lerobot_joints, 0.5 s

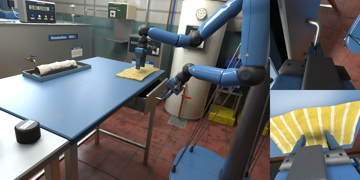R joints -24 34 66 0 -101 23, 584 9 900, -1 0 -100, 2 -100 0, 70. L joints -34 -21 105 -19 -59 -50, 371 97 766, 50 0 -87, -87 0 -50, 12. Torso joints 720. Base. Camera 136 1099 1194, 37 -85 -37, -90 -43 10
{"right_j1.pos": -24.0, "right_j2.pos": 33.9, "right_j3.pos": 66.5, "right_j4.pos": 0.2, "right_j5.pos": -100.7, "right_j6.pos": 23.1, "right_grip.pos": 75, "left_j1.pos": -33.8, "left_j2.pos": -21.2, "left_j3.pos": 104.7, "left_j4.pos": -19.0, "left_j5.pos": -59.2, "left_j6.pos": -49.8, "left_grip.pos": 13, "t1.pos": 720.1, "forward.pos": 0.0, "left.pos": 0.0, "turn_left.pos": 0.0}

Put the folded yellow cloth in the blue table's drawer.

{"right_j1.pos": -24.0, "right_j2.pos": 33.9, "right_j3.pos": 60.5, "right_j4.pos": 0.2, "right_j5.pos": -94.6, "right_j6.pos": 23.1, "right_grip.pos": 75, "left_j1.pos": -38.9, "left_j2.pos": -25.4, "left_j3.pos": 109.7, "left_j4.pos": -15.2, "left_j5.pos": -67.4, "left_j6.pos": -47.2, "left_grip.pos": 0, "t1.pos": 720.3, "forward.pos": -0.1, "left.pos": 0.1, "turn_left.pos": 0.0}
